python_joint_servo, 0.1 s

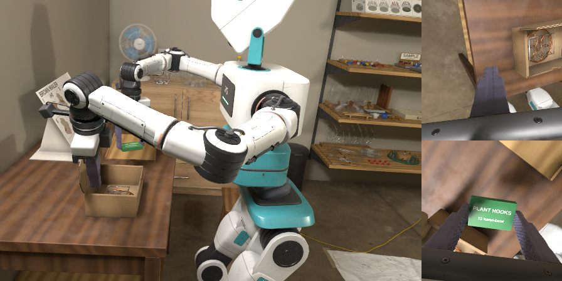R joints 99 42 -98 106 96 -87 129, 445 -178 117, 0 -1 -100, -91 -40 0, 74. L joints 86 55 -70 85 -76 97 -151, 501 274 186, -2 -34 -94, -5 -94 34, 0. Torso joints 330. Base. Camera 371 1118 604, -16 -93 -33, -99 14 9
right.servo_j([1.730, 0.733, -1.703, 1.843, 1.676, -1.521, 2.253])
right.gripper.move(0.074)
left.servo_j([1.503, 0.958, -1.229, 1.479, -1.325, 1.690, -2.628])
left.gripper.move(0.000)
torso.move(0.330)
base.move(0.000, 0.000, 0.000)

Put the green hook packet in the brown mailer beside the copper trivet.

right.servo_j([1.717, 0.603, -1.688, 1.775, 1.684, -1.515, 2.469])
right.gripper.move(0.066)
left.servo_j([1.502, 0.958, -1.229, 1.478, -1.323, 1.690, -2.629])
